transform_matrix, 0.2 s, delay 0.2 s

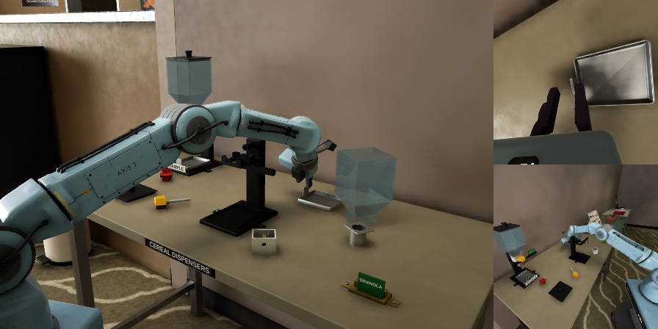R 724 -426 774, 53 -3 -85, -41 -88 -22, 25. Base. Camera -435 -568 1202, 92 25 -31, 27 -96 0
matrix: 0.741 -0.414 0.529 0.724 -0.469 -0.882 -0.034 -0.426 0.481 -0.223 -0.848 0.774; gripper: 0.025
base: 0.000 0.000 0.000

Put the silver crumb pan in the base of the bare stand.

matrix: 0.744 -0.410 0.527 0.731 -0.468 -0.883 -0.027 -0.424 0.477 -0.227 -0.849 0.747
